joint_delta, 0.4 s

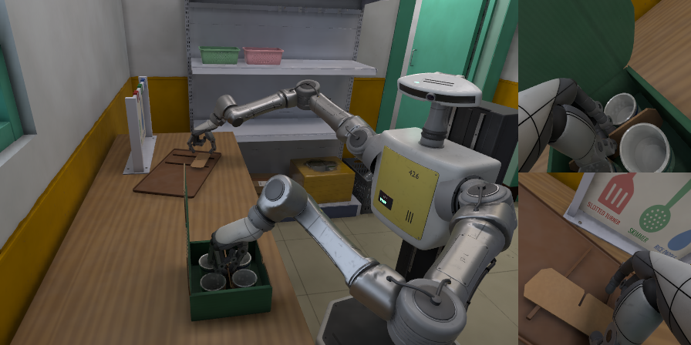R joints 37 105 -50 96 79 -46 43, 564 -712 41, 0 0 -100, 90 -45 0, 38, tips 13 13 128, 16 88 129, 7 47 80, -11 43 71. L joints 71 44 -58 114 47 -86 68, 678 62 58, 7 -1 -100, -98 19 -7, 1, tips 17 -39 134, 26 -57 136, 7 -57 135, -11 -47 60. Torso joints 507. Base. Camera 863 694 619, -34 -84 -43, -93 36 4

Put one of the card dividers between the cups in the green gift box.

R484494491504479523519501t500499501i500501501m500500500r500500500 L531508513498536485496508t500503500i500494500m500495500r500502503 B500500500
